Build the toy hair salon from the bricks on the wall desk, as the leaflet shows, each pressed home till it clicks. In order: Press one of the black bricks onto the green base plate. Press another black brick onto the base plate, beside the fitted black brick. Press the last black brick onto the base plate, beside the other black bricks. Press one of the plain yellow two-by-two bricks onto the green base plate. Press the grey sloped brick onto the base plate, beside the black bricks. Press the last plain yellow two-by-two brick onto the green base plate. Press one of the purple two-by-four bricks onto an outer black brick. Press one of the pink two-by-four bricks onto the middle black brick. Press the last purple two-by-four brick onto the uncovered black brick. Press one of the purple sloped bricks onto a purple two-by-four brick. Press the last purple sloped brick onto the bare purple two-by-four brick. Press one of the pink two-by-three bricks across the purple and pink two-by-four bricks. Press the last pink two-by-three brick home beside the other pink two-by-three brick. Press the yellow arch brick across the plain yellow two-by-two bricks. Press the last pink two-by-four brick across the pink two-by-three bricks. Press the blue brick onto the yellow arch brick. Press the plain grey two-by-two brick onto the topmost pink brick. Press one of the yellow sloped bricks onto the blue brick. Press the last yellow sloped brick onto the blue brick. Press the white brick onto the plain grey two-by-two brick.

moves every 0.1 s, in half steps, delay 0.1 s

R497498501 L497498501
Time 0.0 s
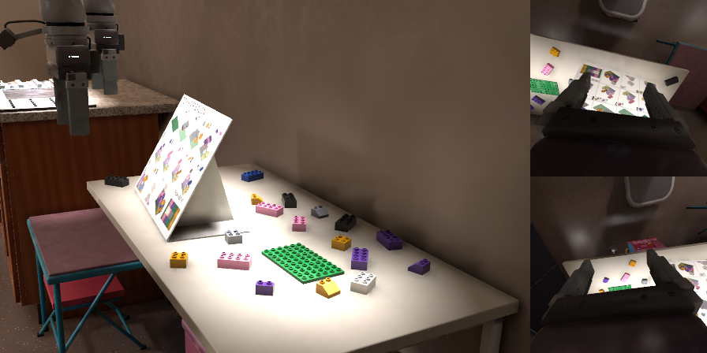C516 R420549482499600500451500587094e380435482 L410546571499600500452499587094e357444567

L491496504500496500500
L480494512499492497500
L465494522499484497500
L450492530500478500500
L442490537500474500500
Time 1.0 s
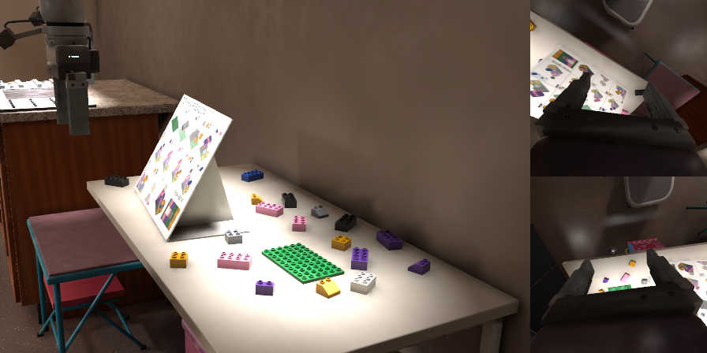C516 R420549482499600500451500587094e380435482 L388542585500600499423501564094e341436572

L449490531502478501500
L462492525501484503500
L476494514501490503500
L490498506
L497498501500498500500
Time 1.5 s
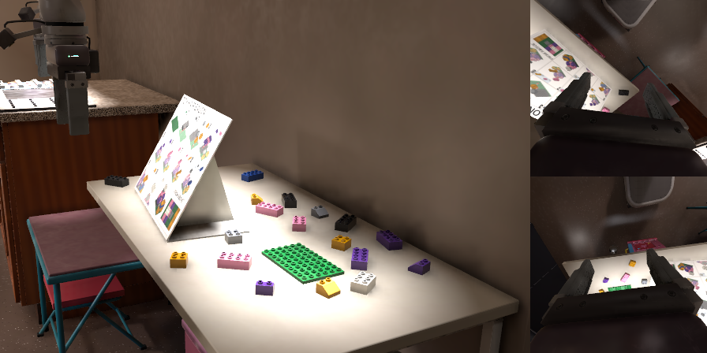C516 R420549482499600500451500587094e380435482 L378541592500600500414500551094e333434573

hold
hold
L497500501 B502499500
B509495500
B518490500
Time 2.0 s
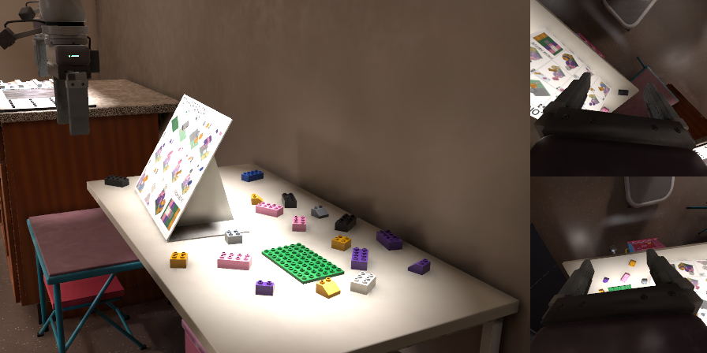C516 R420549482500600500451500587094e380435482 L378541592500600500414500551094e333434573

B527485500
B535481500
B542477499
B548474499
B553472500
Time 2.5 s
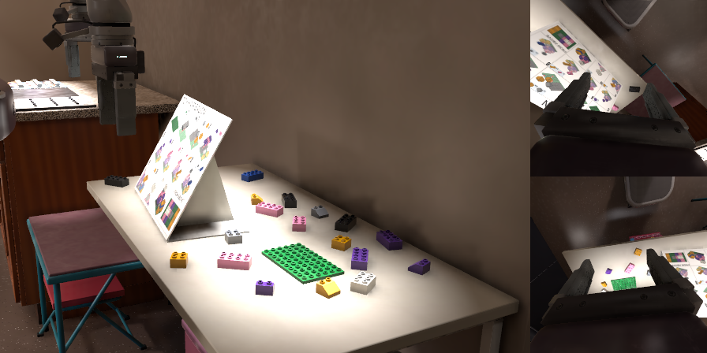C516 R441549482499600500451500587094e398435482 L399541592500600500414500551094e352434573

B556470500
B558468500
B559467500
B558468499
B556470499
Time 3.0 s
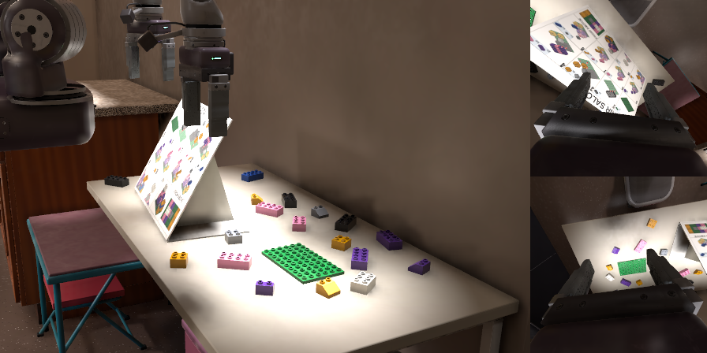C516 R477549483499600500451500587094e433435482 L436541592500600500414500551094e387434573

B554471500
B548474500
B542477500
B535481500
B528485500
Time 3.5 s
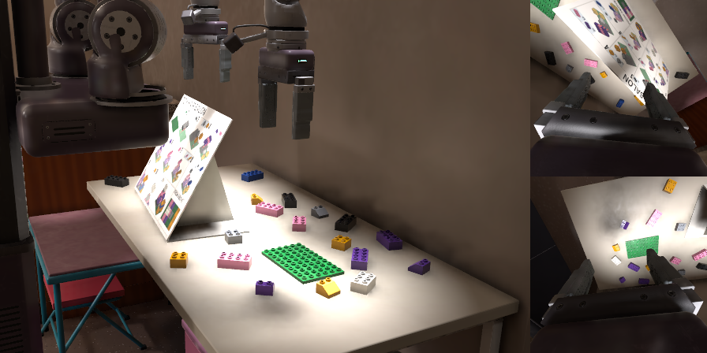C516 R508549483499600500451500587094e465435482 L466541592500600500414500551094e418434573

B519489499
B510494499
hold
hold
hold
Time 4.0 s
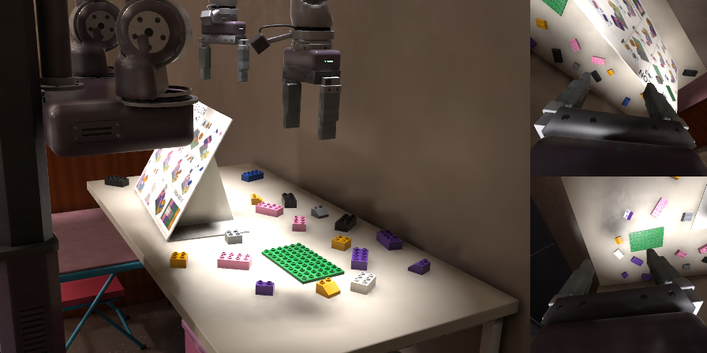C516 R515549482499600500452500587094e475435482 L474541592500600500414500551094e428434573

hold
hold
hold
hold
hold
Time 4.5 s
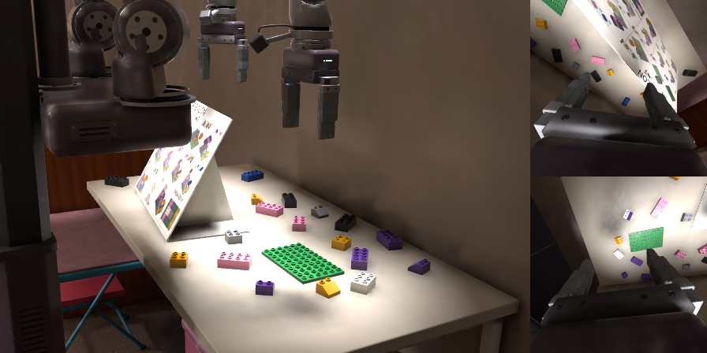C516 R516549482499600500452500587094e475435482 L474541592500600500414500551094e429434573

hold
R503512515501504498493 L486500509500500500489
R510528532501510498500 L473500520
R518540551500516500500 L461502531500498500500
R523546567500522500500 L449504541
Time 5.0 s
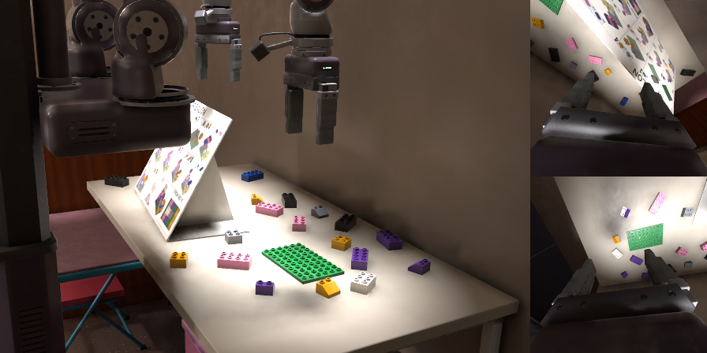C516 R517553487500600500456500590087e479436483 L470541595500600500414500551083e427433574

R525550577501524498500 L439504547502498501500
R526552582501526498500 L434504551
R527554585501528498500 L432504550502498501500
R529558586503528499500 L431506552
R529558586503528499500 L431510552502498501500
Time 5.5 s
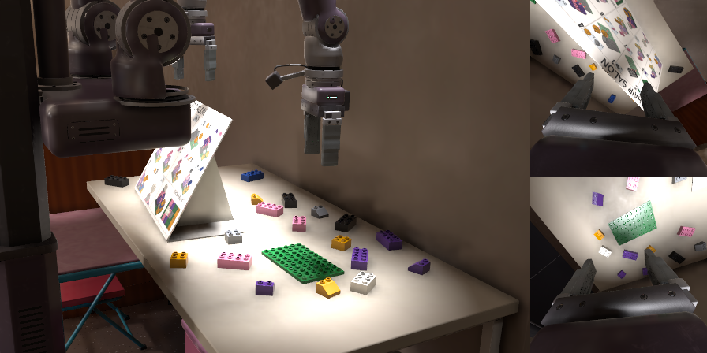C516 R525568508500600499479501598087e495446496 L454542608501600500413501549083e421433576

R529558586503528499500 L432514550502496501500
R528558583503526499500 L432518550
R528558583503526499500 L431524549501498503500
R529558586503528499500 L430538551
R529558586503528499500 L431550552503498504500
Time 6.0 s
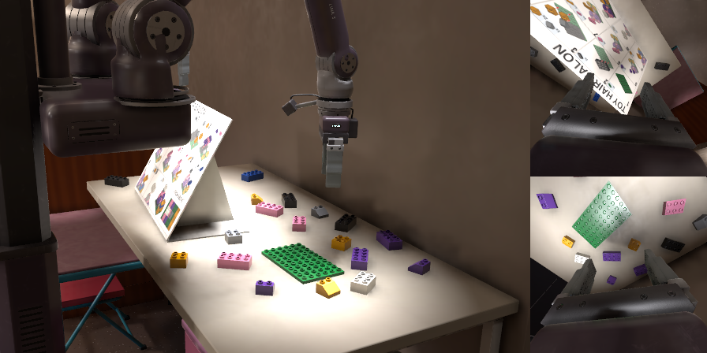C516 R532582529499600499502501600087e506463513 L438547620501600499412502547083e418434583

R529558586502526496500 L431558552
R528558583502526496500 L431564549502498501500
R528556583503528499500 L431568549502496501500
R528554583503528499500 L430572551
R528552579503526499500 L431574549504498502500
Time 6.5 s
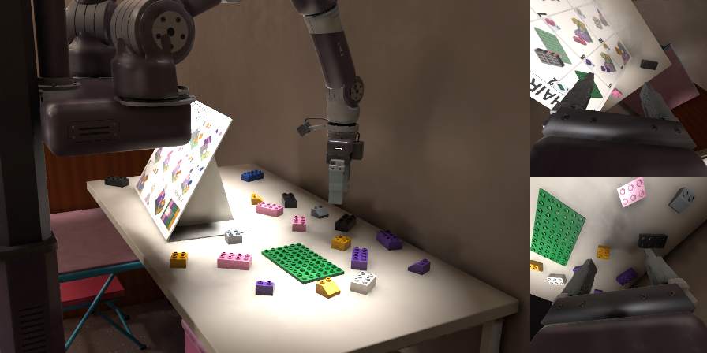C516 R540599552500600499527501596087e511483528 L420563634501600499411502545083e414443604

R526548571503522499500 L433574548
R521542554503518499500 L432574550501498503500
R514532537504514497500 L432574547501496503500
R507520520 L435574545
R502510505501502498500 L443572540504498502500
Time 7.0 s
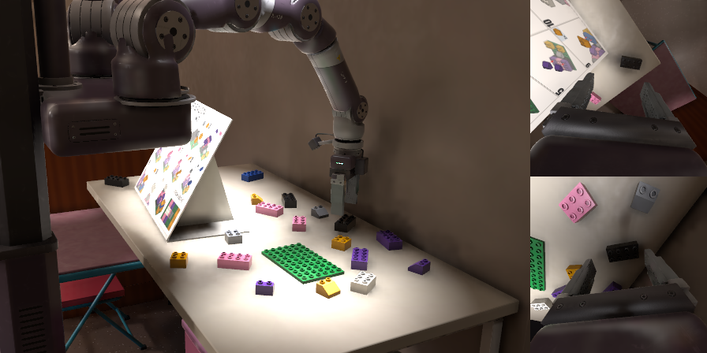C516 R546612570500600500546500589087e511503536 L400586649501600499410501543083e403461623

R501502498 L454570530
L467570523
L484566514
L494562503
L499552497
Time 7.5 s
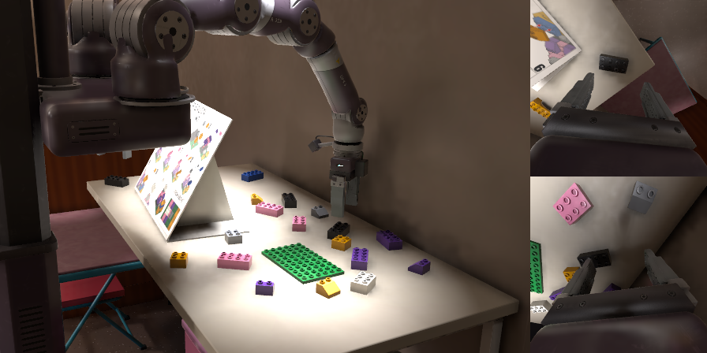C516 R546612570500600500546500589087e511505536 L391605656500600499409501542083e395479634

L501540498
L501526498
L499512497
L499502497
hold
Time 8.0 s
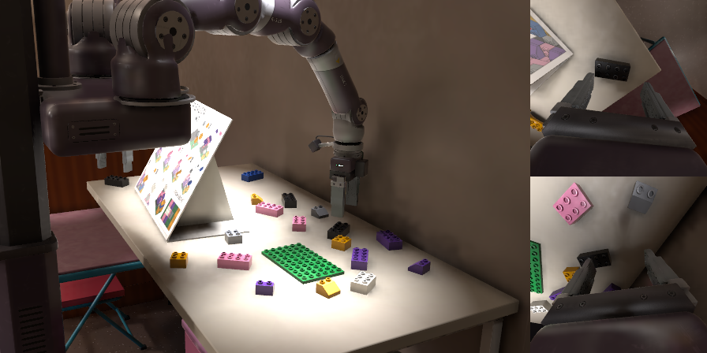C516 R546612570500600500546500589087e511505536 L392613656500600500410500543083e395488637

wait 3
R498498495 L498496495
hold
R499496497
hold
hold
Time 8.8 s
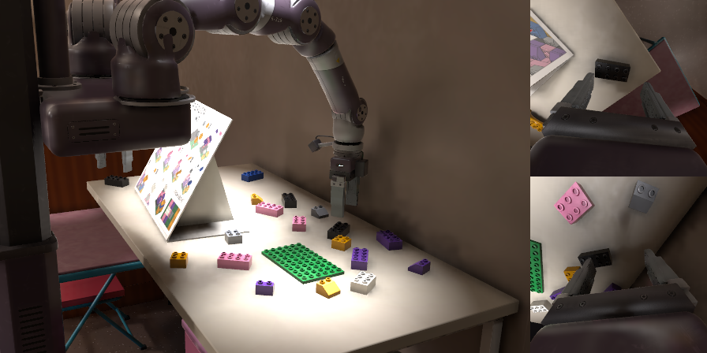C516 R546612570500600500546500589087e511505536 L391613655500600500410500543083e395488636

R491498475500500500488
R483496450
R479496441
R482498445
R488508464
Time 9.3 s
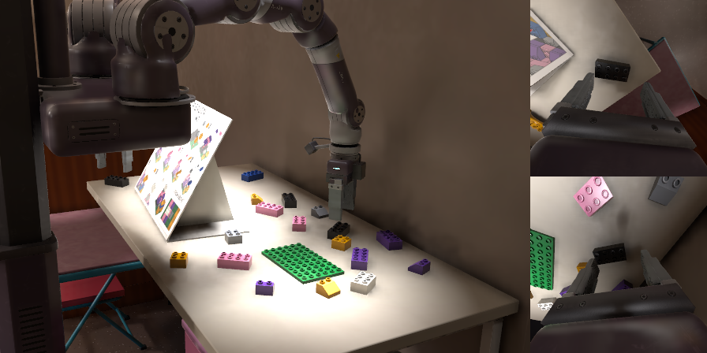C516 R543612560500600500546500589075e512499533 L391613655500600500410500543083e395488636

R495522488
R499530497
R500530500
R499526497
R499520497
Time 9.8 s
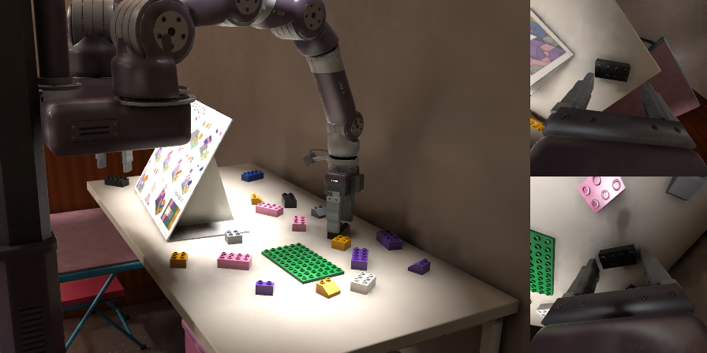C516 R542619558500600499546501589075e513502532 L392613656500600500410500543083e395488636

hold
R499500497
R499498497502498501460
R499498497502498501460
R499498497500500500460
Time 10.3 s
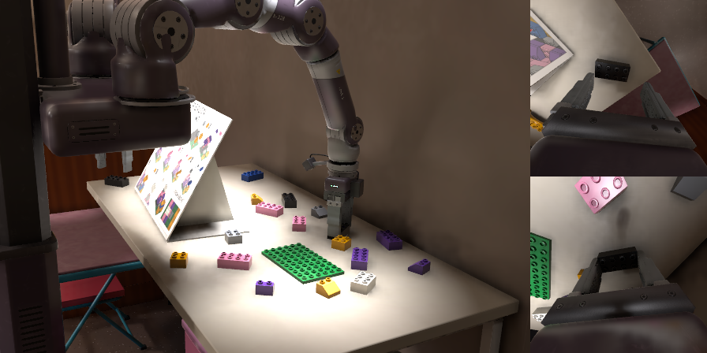C516 R542621558500600500545500589063e513505532 L391613656500600500410500543083e395488636

R499498497500500500490
R498498499500500500490
R501498498500500500490
hold
R499498497
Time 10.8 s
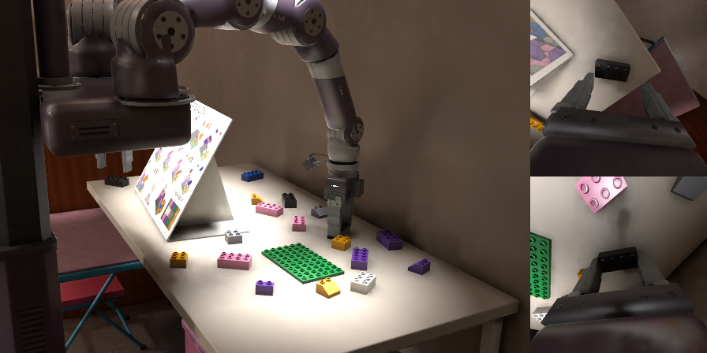C516 R542621558500600500545500589062e513505532 L391613656500600500410500543083e395488636

hold
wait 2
R499478497
R498458495501498498500
R490452481500490500500
R483454464500480500500
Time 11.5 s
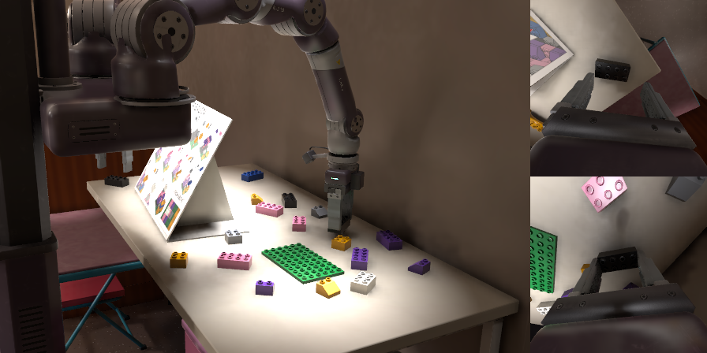C516 R542615557501600500543500590062e513500532 L392613656500600500410500543083e395488636

R475462441500466500500
R469474427499456502500
R464486419497452501500
R464498419498450499500
R463506417500450500500
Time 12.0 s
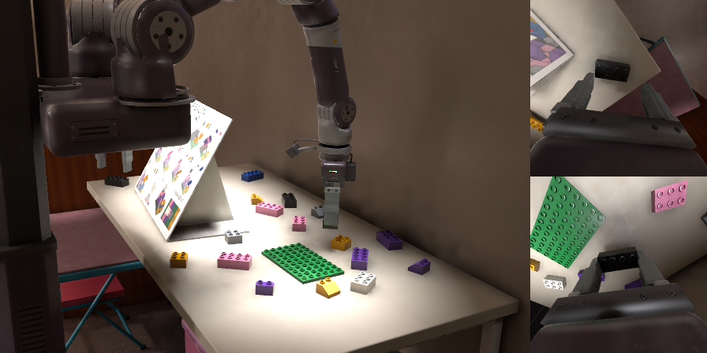C516 R534608540501600500508499600062e513486525 L391613655500600500410500543083e395488636

R465510418499452502500
R464514419497452501500
R465516422498452499500
R470516434500458500500
R477516449500468500500e520512475 Le501500498
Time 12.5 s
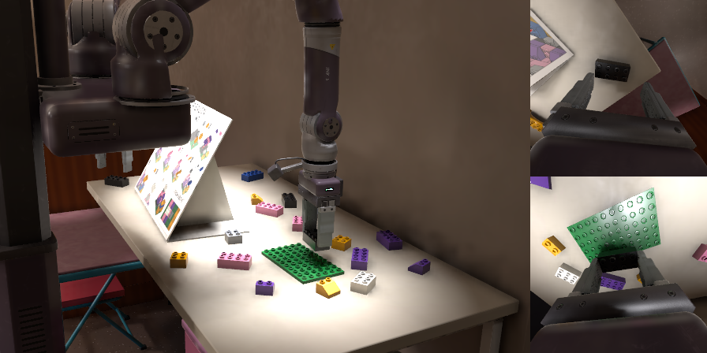C516 R524611519500600500463500593062e516485515 L391613655500600500410500543083e395488636

R487514466500480500500
R493512478500488500500
R496510491
R497506496
hold
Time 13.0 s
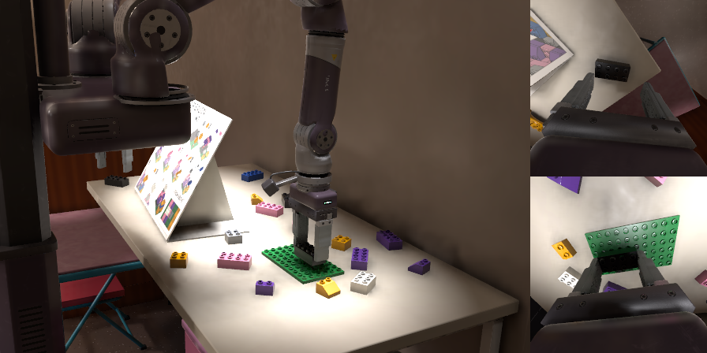C516 R522615512500600500451500587062e519488510 L391613656500600500410500543083e395489636

hold
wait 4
R501502494 L504504488
R502506492 L506510480
R502510492 L508514477500498500500
R500510496 L509514480
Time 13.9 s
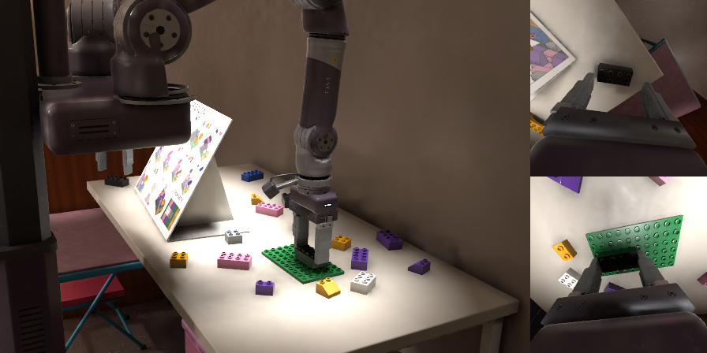C516 R522616512500600500451500587062e519489509 L392615653500600500409500542083e395489636

R499508497 L505518487
R498506499 L501520494
R498504499 L499518497
R499504497 L499514497
hold
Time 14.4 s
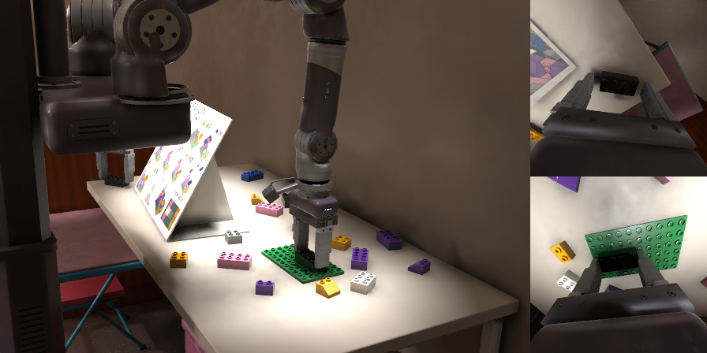C516 R522618511500600500451500587062e520491510 L393620651500600500409500542083e396494637

hold
hold
hold
R499512497 L498498499500500500460
R499518497 L498498499500500500460
R499522497 L501498498500500500460
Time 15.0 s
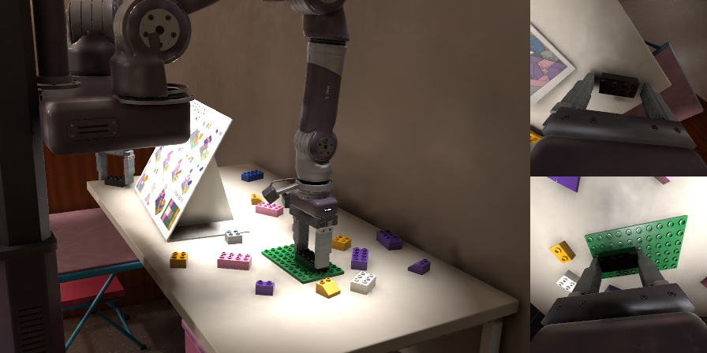C516 R522618511500600500451500587062e520491509 L393621651500600500409500542082e396495637

R499524497 L504498497500500500490
L504498497500500500490
L502498496500500500490
hold
L503498499
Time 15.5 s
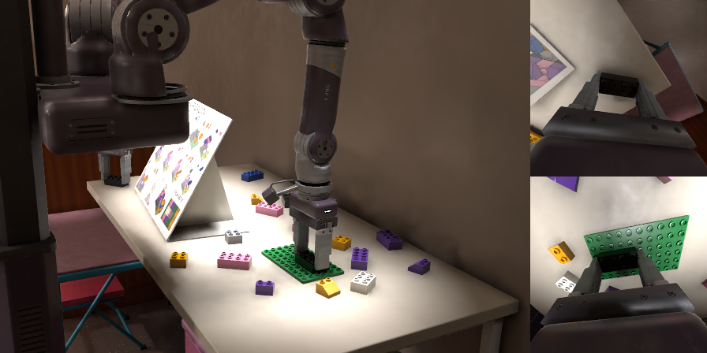C516 R522619511500600500451500587062e520492510 L393621651500600500409500542063e396495637

hold
hold
hold
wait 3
R499510497
R499502497500500500510
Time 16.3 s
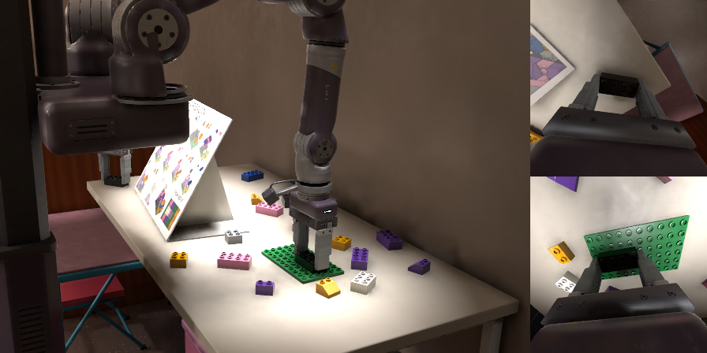C516 R522619511500600500451500587062e520492510 L393621651500600500409500542063e396495637

R499500497
R499498497
hold
R498494499 L497496496
R499476497 L499478497
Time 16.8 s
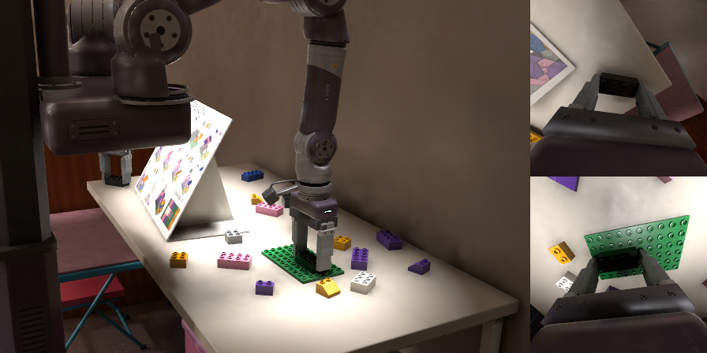C516 R522619511500600500451500587072e520492510 L393621651500600500409500542063e396495637

R503456495 L502458496502500501500
R511458483500496500500 L512438486502502501500
R524468472500492500500 L526422477500504500500
R539478457500488500500 L538412468498504499500
R552484446500484500500 L547410459498504499500
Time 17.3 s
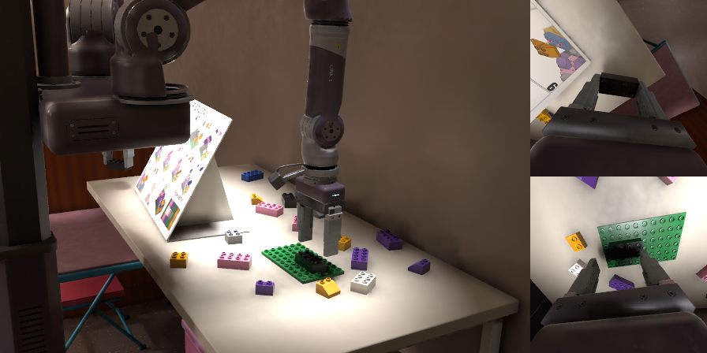C516 R526610508500600500447500585072e519484506 L397606648500600501410499543063e398482634

R559490436500482500500 L556412455498506499500
R566494431500480500500e519504435 L559414452498506499500
R570496429500480500500e503504461 L559416452498506499500e546420448
R568498428500480500500 L559416450498506499500
R566500427500480500500 L559416450498506499500
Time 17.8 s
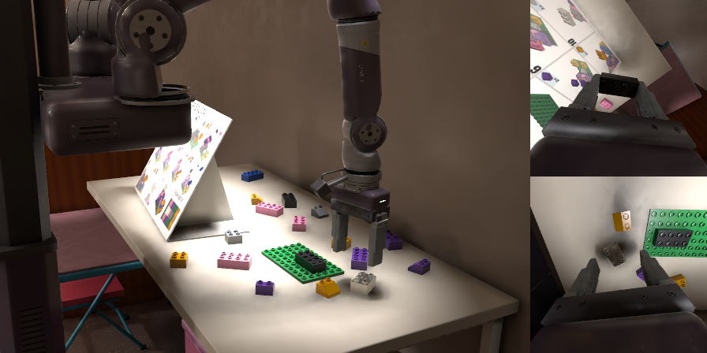C516 R543608490500600500433500574072e524483490 L412582637500600501412499548063e410459621

R565502430500480500500 L561418449498508499500
R562502436499480497500 L563420450498508499500
R556502442499482497500 L564424448498506499500
R545500454498486499500 L567424447497506496500
R529500468498490499500 L565428446497508496500
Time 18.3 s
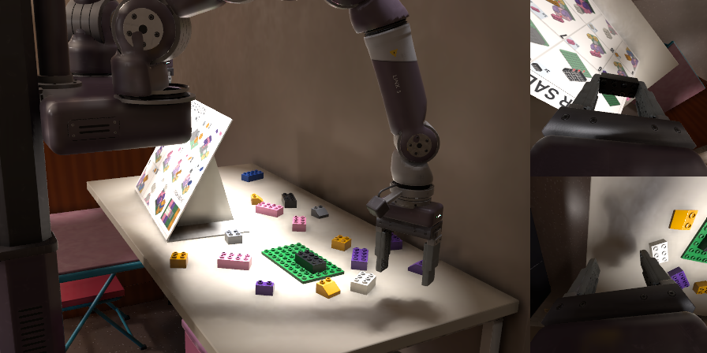C516 R559609473500600501421499561072e527488476 L429561623499600501415498553063e419441598

R516500483 L566432445496508498500
L570436442496508498500
L575450440496508498500
L580466436496510498500
R497498501 L584484432496510498500
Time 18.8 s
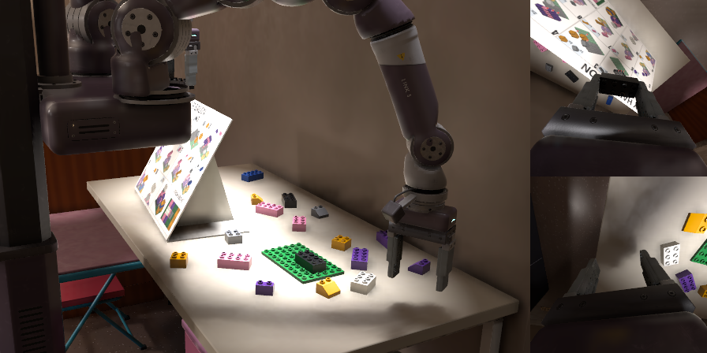C516 R562609470500600500419500558072e528491473 L448544608499600501419498559063e419432577

L587494431497510496500
L586498428497512496500
L586498428496512498500
L587500426496510498500
L585502425497512496500
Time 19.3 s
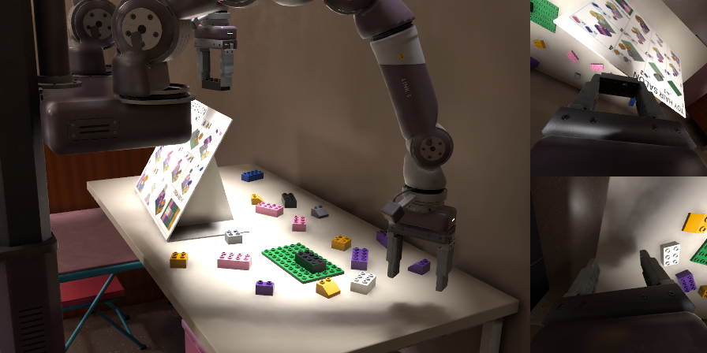C516 R562609470500600500419500558072e528491473 L472543589499600501426498567063e428433573

L582508424497514496500
L573518423496512498500
L563534420498512499500
L551550418498512499500
L538560416496512498500
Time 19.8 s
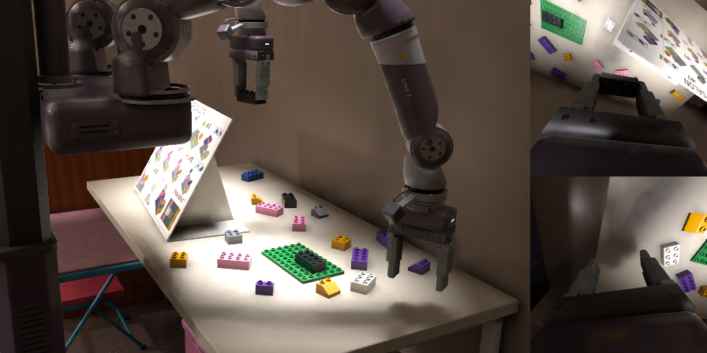C516 R562609470500600500419500558072e528491473 L492549568499600502434498575063e444439567

L531566417497510496500
L527570415499510497500
L527570417498508499500
L526572418496508498500
L527574419496508498500
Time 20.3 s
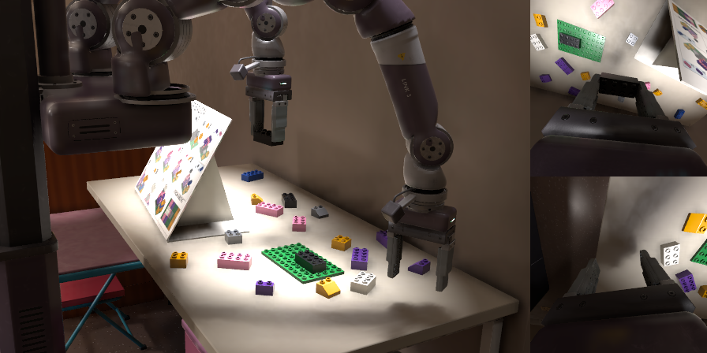C516 R562609470500600500419500558072e528491473 L501568546499600501441498581063e460451555

L525574423498506499500
L524578425498506499500
L524582426498506499500
L524582426498506499500
L523580428497506496500
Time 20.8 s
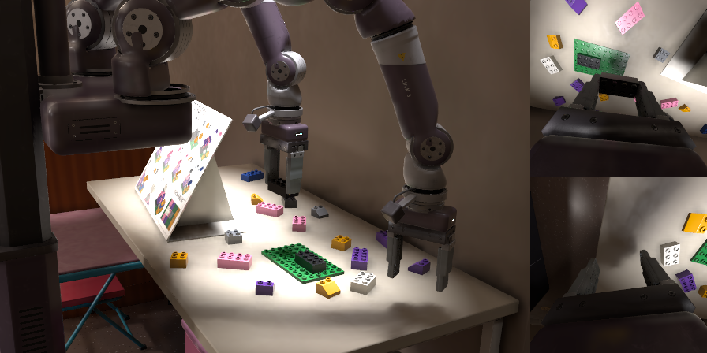C516 R562609470500600500419500558072e528490473 L508589525499600501446498584063e472471541

L521580432497506496500
L519572440498506499500
L514560448498504499500
L511542463497504496500
L506528476
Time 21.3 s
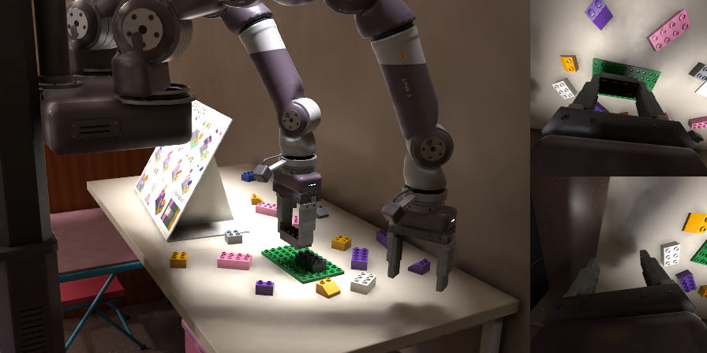C516 R563609470500600500419500558072e528490474 L513608509499600501450499586063e477493529

L502516488
L497508496
L498502499500500500500
hold
hold
